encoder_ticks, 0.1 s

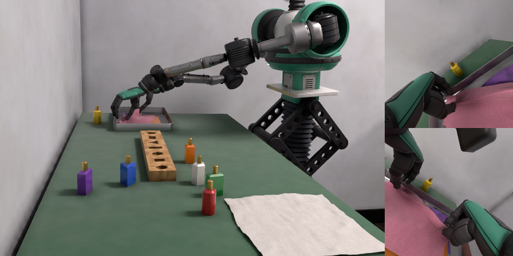R joints 30 28 -33 87 -3 -48 49, 639 -210 42, 38 -2 -93, 92 -12 38, 0, tips 15 33 124, 21 48 125, 3 47 125, -13 47 122, -28 49 109. L joints 77 -8 -97 29 41 -38 64, 705 -45 45, 20 -3 -98, -98 3 -20, 22, tips 15 -29 124, 21 -66 125, 4 -66 126, -13 -67 122, -28 -68 109. Torso joints 288. Base. Camera 738 1426 370, -21 -95 -24, -98 20 5
2385,2367,1672,3040,2010,1505,2611,0,15,33,124,21,48,125,3,47,125,-13,47,122,-28,49,109,2919,1957,944,2376,2514,1611,2777,22,15,-29,124,21,-66,125,4,-66,126,-13,-67,122,-28,-68,109,288,0,0,2048

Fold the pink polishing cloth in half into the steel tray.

2385,2367,1672,3040,2010,1505,2611,0,20,70,106,18,26,114,5,37,119,-13,47,122,-28,49,109,2907,1931,948,2324,2522,1631,2755,22,15,-28,124,21,-66,125,4,-66,126,-13,-66,122,-27,-69,109,288,0,0,2048
